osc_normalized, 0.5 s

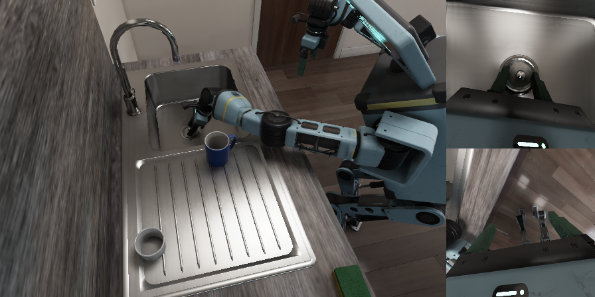R 430 47 1072, 0 0 -100, 0 -100 0, 110. L 785 316 764, 40 28 -87, 57 -82 0, 45. Camera 198 963 1714, 34 -52 -78, -84 -54 0

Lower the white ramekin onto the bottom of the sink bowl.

[0.000, 0.000, 0.000, 0.000, 0.000, 0.000, -1.00, -0.040, -0.026, 0.452, 0.004, -0.003, 0.011, -1.00]
